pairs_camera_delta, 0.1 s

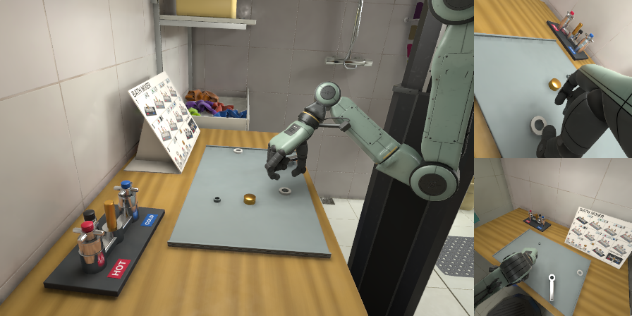R 140 58 857, -7 91 40, -89 13 -45, 26, tips 22 25 129, 22 88 131, 8 53 89, -13 48 80. Base. Camera 456, 5 -91 -41

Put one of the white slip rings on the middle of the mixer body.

position x=+2 y=+5 z=+5 rotation rx=+0.2 ry=+0.1 rz=-0.2 grip=+1 thumb thumb_x=+0 thumb_y=+0 thumb_z=+1 index index_x=+0 index_y=+0 index_z=+0 middle middle_x=+0 middle_y=+0 middle_z=+0 ring ring_x=+0 ring_y=+0 ring_z=+0 | base forward=+0 left=+0 turn_left=+0.0
